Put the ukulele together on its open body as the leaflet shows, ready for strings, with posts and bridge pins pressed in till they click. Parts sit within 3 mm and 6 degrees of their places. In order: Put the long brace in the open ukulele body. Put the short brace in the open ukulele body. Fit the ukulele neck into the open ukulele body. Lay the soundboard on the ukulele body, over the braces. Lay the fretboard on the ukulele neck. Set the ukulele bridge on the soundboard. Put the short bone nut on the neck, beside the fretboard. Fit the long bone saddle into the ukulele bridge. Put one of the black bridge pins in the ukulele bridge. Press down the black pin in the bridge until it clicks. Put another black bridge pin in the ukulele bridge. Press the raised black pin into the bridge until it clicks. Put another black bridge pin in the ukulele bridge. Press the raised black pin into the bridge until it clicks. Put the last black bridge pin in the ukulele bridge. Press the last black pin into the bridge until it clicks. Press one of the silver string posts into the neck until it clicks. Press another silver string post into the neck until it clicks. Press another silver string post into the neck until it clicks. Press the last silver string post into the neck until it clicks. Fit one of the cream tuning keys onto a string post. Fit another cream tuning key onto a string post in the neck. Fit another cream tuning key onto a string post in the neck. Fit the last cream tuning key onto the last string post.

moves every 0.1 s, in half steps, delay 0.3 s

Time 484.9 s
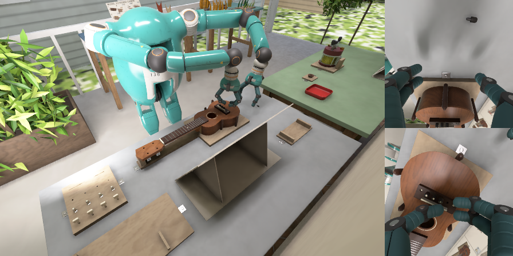C542 R539634438500600499593500463014t500484630i512514631m488514631e465576435 L568646463475595482557499418090t500554645i512447647m488447647e574566544

R498444500 L498430502
R500442500 L500418502e495458513
R500452500 L500418502
R500474500 L500428500
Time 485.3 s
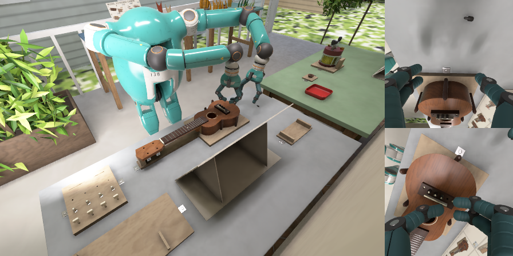C542 R539628438500600499593500463013t500484630i512514631m488514631e465573434 L568639463475595482557499418090t500554645i512447647m488447647e574563546

L500444500
hold
L500500500
hold
